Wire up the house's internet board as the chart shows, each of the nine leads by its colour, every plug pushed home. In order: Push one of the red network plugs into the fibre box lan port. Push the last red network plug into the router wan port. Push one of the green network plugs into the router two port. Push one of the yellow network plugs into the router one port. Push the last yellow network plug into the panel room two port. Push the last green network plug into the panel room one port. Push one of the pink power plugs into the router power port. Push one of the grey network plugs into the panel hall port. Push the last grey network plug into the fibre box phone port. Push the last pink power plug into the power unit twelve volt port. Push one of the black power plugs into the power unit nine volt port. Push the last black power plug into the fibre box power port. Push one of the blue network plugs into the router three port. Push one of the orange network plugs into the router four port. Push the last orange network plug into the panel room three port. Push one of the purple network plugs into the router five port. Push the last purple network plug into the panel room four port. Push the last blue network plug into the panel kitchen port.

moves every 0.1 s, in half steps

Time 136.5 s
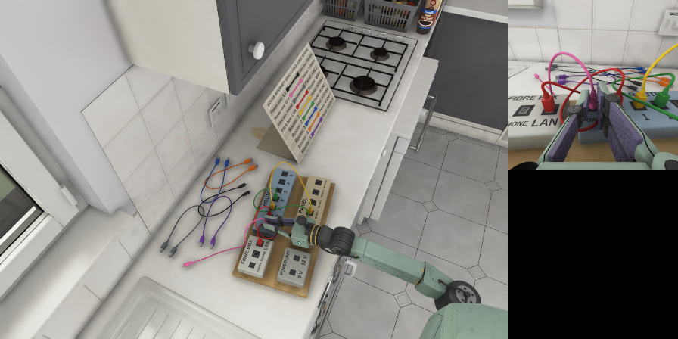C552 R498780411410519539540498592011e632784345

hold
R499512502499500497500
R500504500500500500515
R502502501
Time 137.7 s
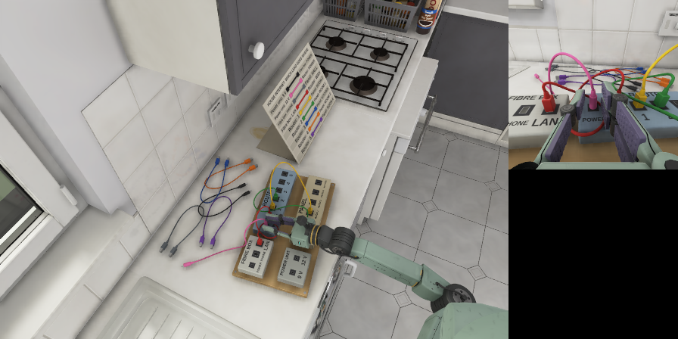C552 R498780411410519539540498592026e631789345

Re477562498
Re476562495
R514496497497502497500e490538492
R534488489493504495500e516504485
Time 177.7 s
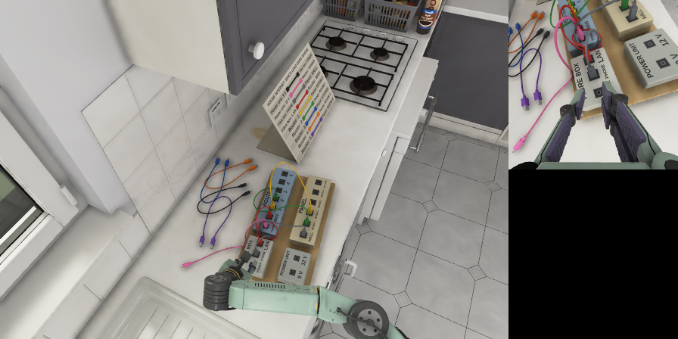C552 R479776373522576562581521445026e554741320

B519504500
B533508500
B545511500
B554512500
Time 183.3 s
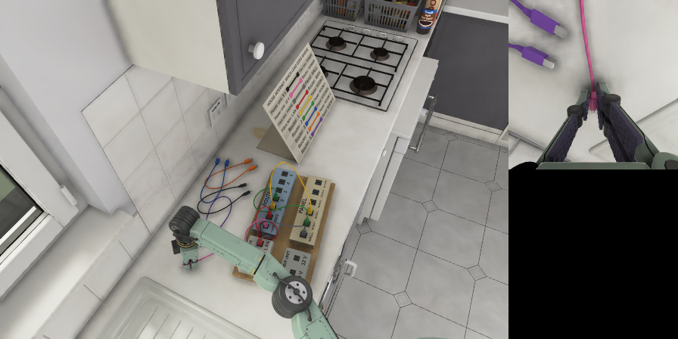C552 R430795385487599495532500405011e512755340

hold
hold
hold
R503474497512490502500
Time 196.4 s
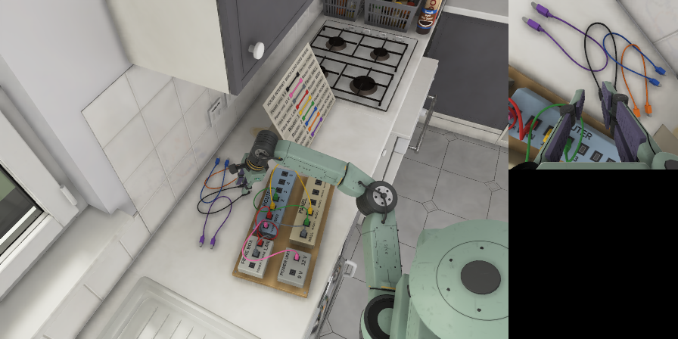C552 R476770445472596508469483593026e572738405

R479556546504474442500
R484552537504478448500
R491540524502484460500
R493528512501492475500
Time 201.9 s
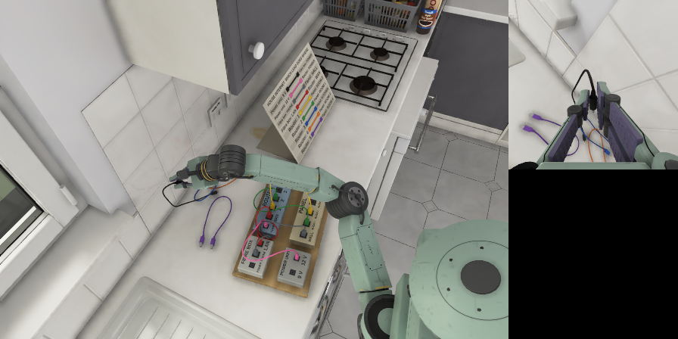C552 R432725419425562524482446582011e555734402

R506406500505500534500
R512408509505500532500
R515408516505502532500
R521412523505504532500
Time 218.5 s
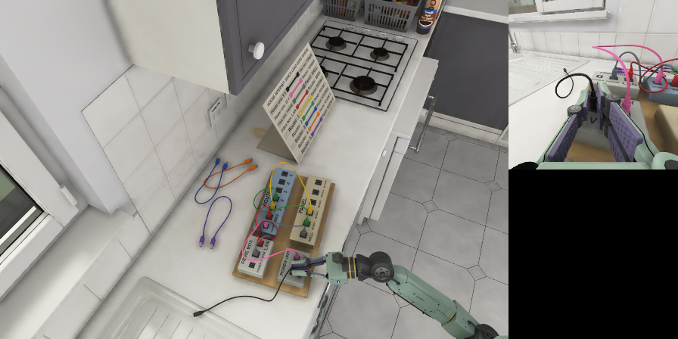C552 R519780371402516507507500600011e648806321

R498510499499500497500
R500502500500500500515
hold
hold
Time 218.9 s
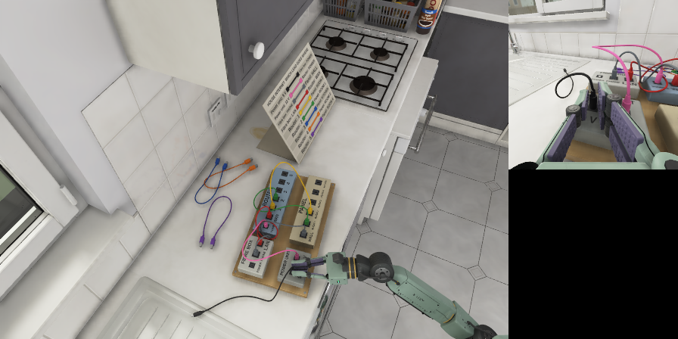C552 R519781371401516507507500600017e648807321

R500498500
hold
hold
hold
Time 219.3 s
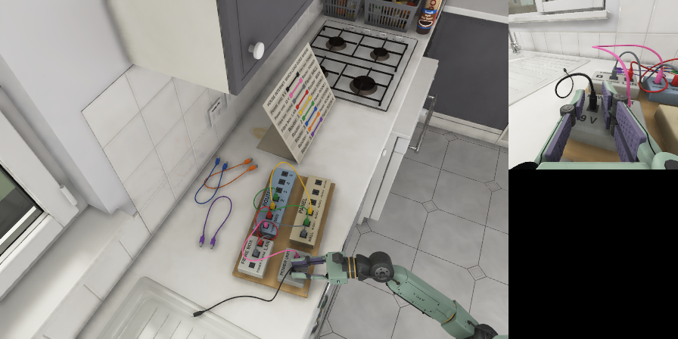C552 R519780371402516507507500600026e648806321

Re487520500
Re474542497
R498500499e465550496
R498500499e461552496
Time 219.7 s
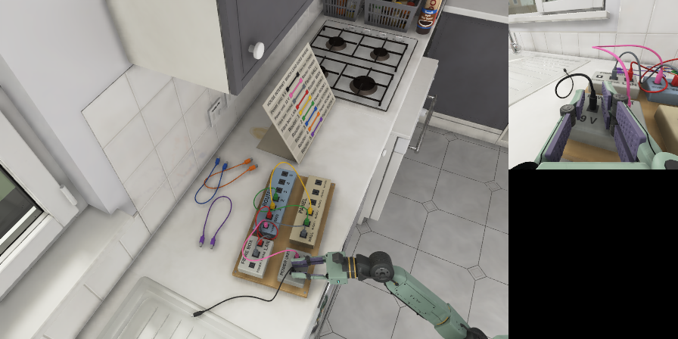C552 R519780371402516507507500600026e644813321

R504500500498500499500e466544494
R526494499495504496500e496518488
R544484495490510492500e523494485
R543476488480516486500e525480494
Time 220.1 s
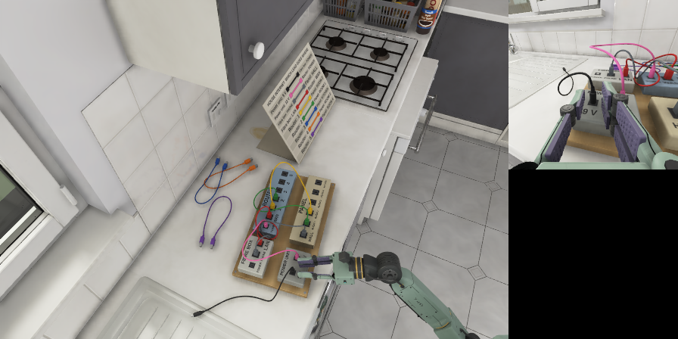C552 R525778370403520510512505599026e642818319

R521472478468522482500e523458513
R493468472458528480500
R470466466454532481500
R452468463451536482500
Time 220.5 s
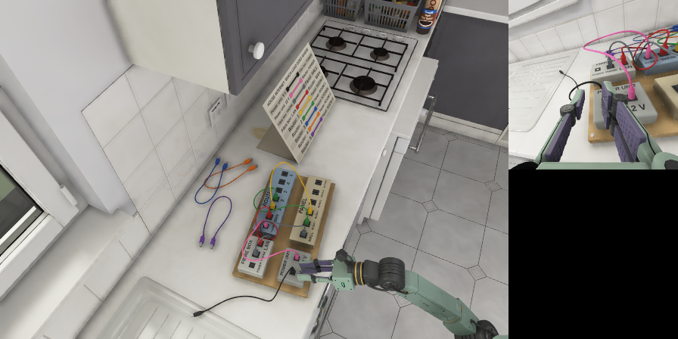C552 R522771364410539521534531589026e647804324

R439472463451540484500
R430476464449546488500
R418482463445552488500
R407492468441558487500
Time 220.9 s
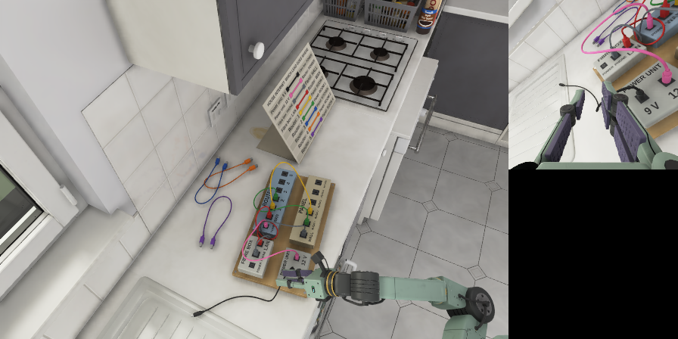C552 R506767356424557531563554555026e636777340

R394502470437564485500
R384512474433572484500
R379520477433576486500
R376526478433578486500
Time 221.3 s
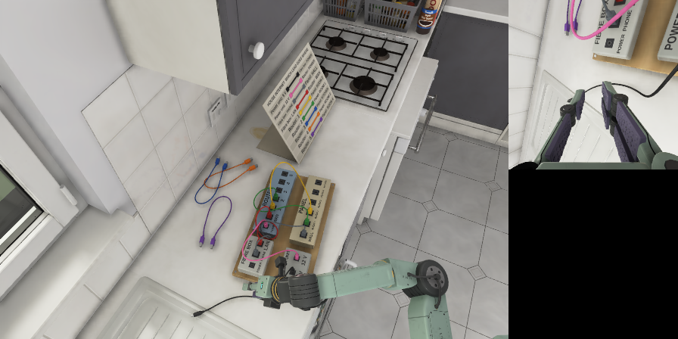C552 R481770351449580530581557487026e601754350

R380528479435578485500
R380530479436578483500
R384532481438580484500
R397536485443574486500
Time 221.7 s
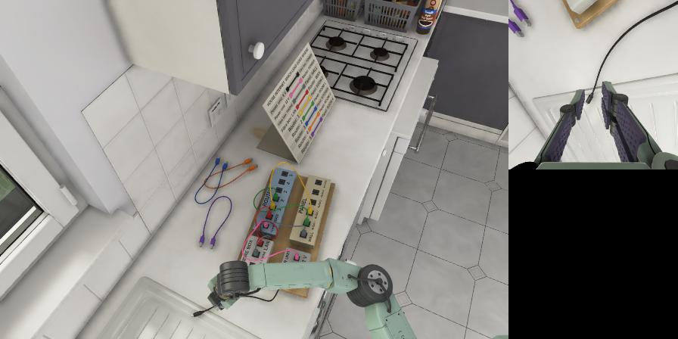C552 R456776347473596511560526425026e562748344

R414536490450566486500
R443534494462550488500
R467528498476532491500
R487516501489516496500
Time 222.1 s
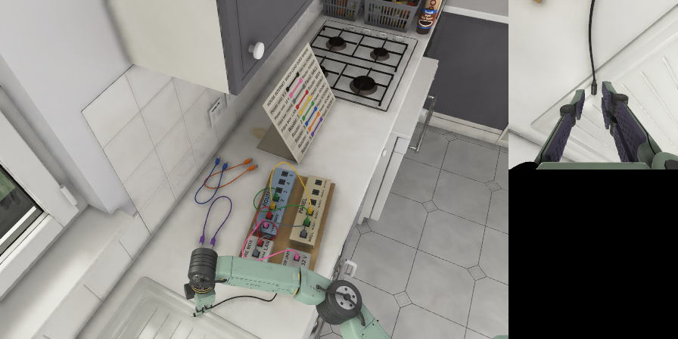C552 R445782346482598494534500406026e542750334

hold
hold
R501502503
hold
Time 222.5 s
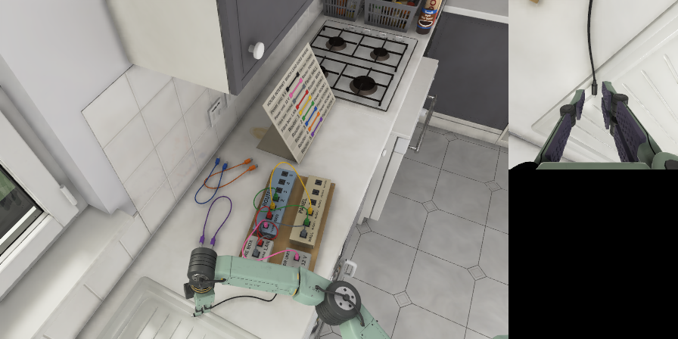C552 R446782346482598494533500406026e541750334

hold
R499502502
hold
hold
hold
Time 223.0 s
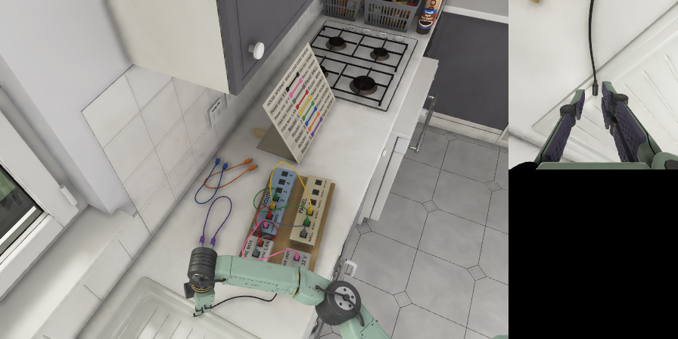C552 R445783346482598494533500406026e541750334

R497522497
R496546494500502500500
R494556493
R493546495
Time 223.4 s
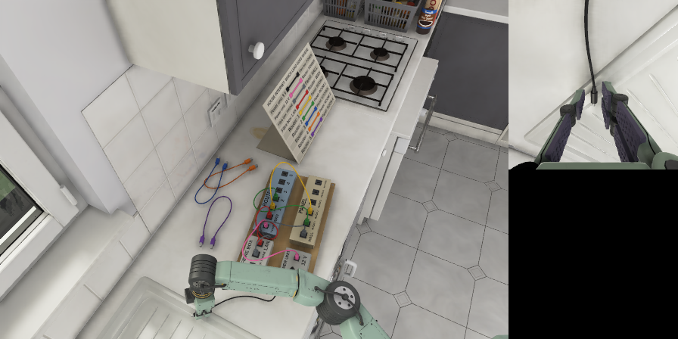C552 R444791345482598494532500405026e542754335

R497528497
R498510499
hold
R500500500498500499474
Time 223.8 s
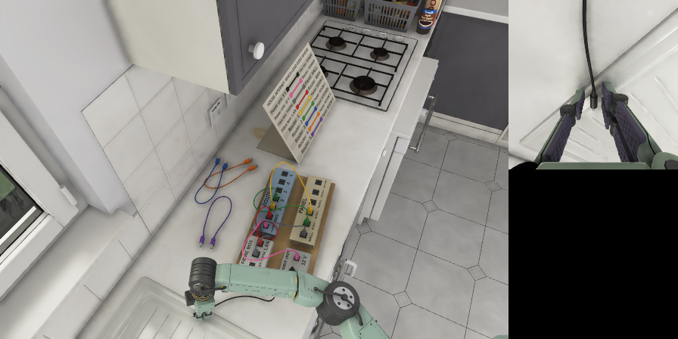C552 R444794345482598494532500405026e542756336

hold
R500500500500500500500
hold
hold
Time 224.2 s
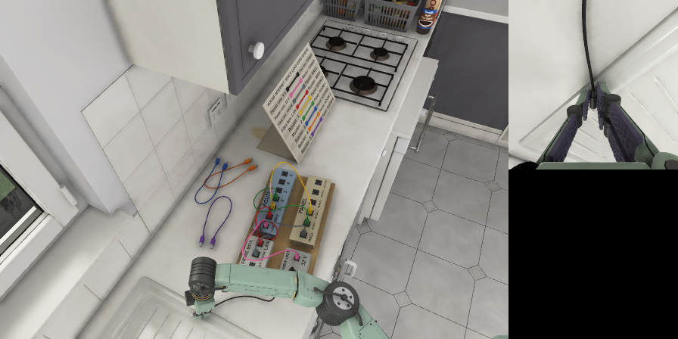C552 R444794345482598494532500405012e541756336

hold
hold
hold
hold
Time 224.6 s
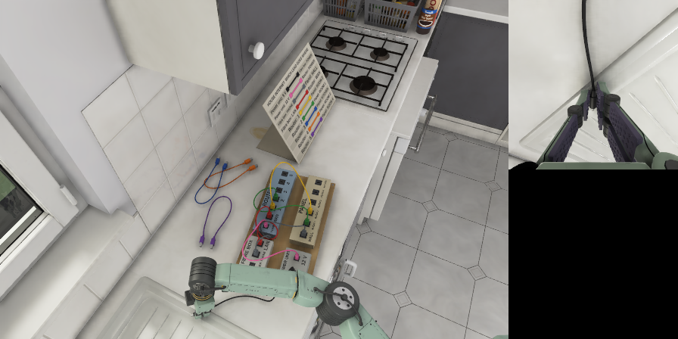C552 R444794345482598494532500405010e541756336

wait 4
R501498498
hold
hold
hold
R504478501509494499500
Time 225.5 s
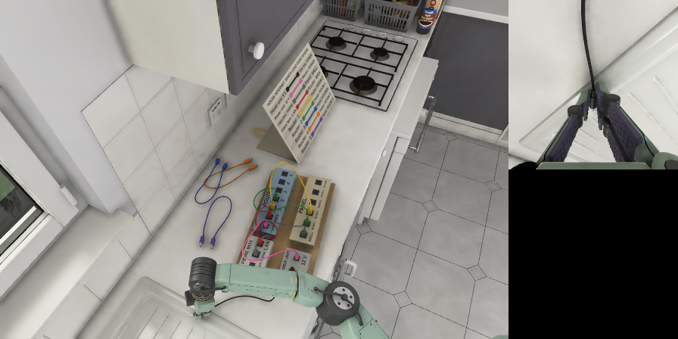C552 R444794345482598494532500405010e542756336

R512456502520486497500
R530444507538472490500e511460498
R546452515550460484500e528456504
R558462521561452478500e540448508
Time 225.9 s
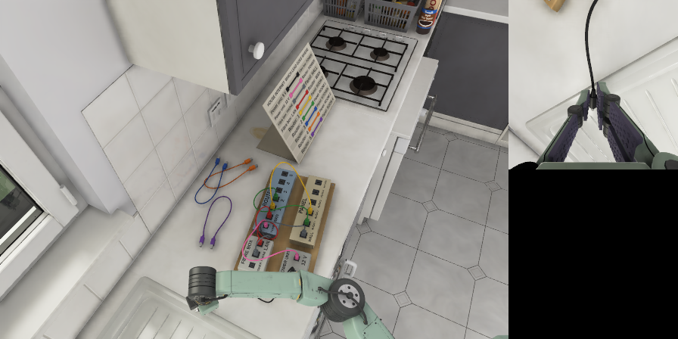C552 R450784346487598516550520416010e545748336

R564472523563450474500e547450511
R568476525564450470500
R569478527567448469500
R567480527565450468500
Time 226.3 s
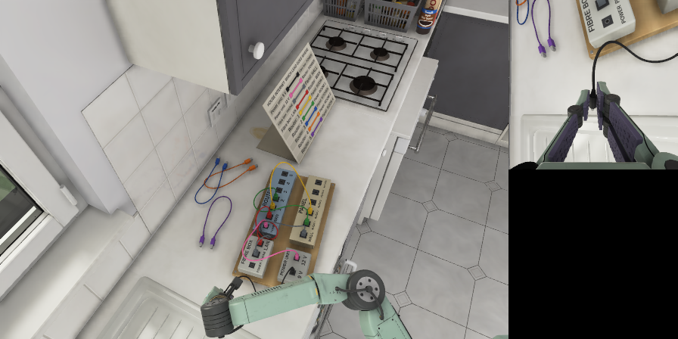C552 R464778352491582556581538456010e556737338

R568482525563452468500e564466511
R569482526566452467500e569478515
R569484526566456465500e568494517
R565488522567466463500e553486507
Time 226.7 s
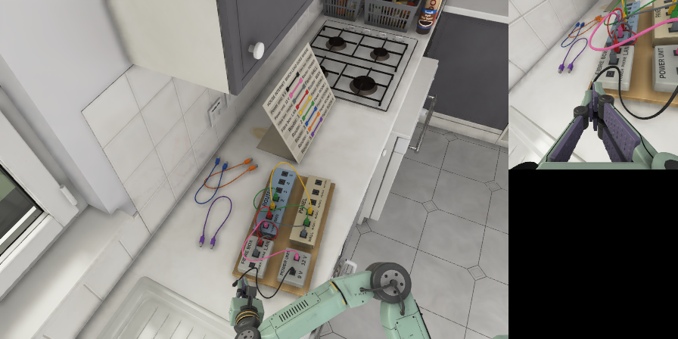C552 R478774357483551584597525505000e571732341

R553496513561476467500e530496505
R528500506535490481500e509502503
R510502502511498493500e499504502
Re496502500
